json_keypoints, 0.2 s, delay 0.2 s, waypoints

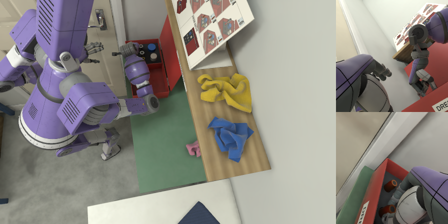R 451 100 63, 8 -7 -99, 67 74 0, 7, tips 16 30 125, 16 59 126, 6 45 63, -11 43 56. L 285 200 101, 90 -22 -37, -36 9 -93, 96, tips 15 12 123, 21 -106 124, 4 -106 125, -13 -107 122. Base. Camera 43 -539 1113, 30 21 -93, 76 -64 11
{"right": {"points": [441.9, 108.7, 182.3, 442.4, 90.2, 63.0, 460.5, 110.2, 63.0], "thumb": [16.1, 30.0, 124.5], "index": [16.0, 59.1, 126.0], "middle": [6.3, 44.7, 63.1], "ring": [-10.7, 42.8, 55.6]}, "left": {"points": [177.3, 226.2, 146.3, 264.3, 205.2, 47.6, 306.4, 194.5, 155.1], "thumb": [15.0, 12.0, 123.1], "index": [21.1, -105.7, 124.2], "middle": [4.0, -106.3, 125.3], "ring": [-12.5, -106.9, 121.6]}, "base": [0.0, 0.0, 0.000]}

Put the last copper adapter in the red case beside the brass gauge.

{"right": {"points": [442.6, 109.1, 182.9, 442.2, 89.5, 63.7, 460.9, 110.1, 63.5], "thumb": [17.1, 29.0, 124.5], "index": [16.5, 60.1, 126.1], "middle": [6.2, 44.8, 63.1], "ring": [-10.8, 42.8, 55.5]}, "left": {"points": [177.2, 226.2, 146.5, 264.2, 205.2, 47.8, 306.3, 194.5, 155.3], "middle": [4.0, -106.2, 125.3]}, "base": [-0.1, 0.1, 0.000]}
